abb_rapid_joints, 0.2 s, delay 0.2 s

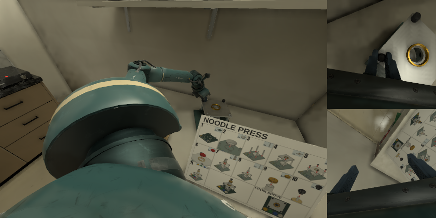R joints 132 27 -115 104 -55 79 -115, 404 -93 361, 0 0 -100, 0 100 0, 110. L joints 61 73 -76 74 -96 42 4, 550 537 129, 54 2 -84, 4 -100 0, 17. Torso joints 475. Base. Head 66 42. Camera 59 74 590, 30 69 -66, 92 -40 0
T_ROB_R: MoveAbsJ [131.8,27.0,-115.2,104.0,-54.9,79.3,-114.7], vmax, fine, tool0;
T_ROB_R: g_MoveTo 110.0;
T_ROB_L: MoveAbsJ [61.1,72.6,-75.5,73.8,-96.5,42.3,4.3], vmax, fine, tool0;
T_ROB_L: g_MoveTo 16.6;
Set_torso [474.5];
Set_base [0.0,0.0,0.0];
Set_head [66.4,41.6];

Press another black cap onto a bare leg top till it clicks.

T_ROB_R: MoveAbsJ [131.8,26.8,-115.1,103.7,-54.7,79.4,-114.8], vmax, fine, tool0;
T_ROB_L: MoveAbsJ [61.2,72.4,-75.3,73.5,-96.2,43.0,4.0], vmax, fine, tool0;
T_ROB_L: g_MoveTo 0.0;
Set_torso [473.7];
Set_base [0.1,0.0,0.0];
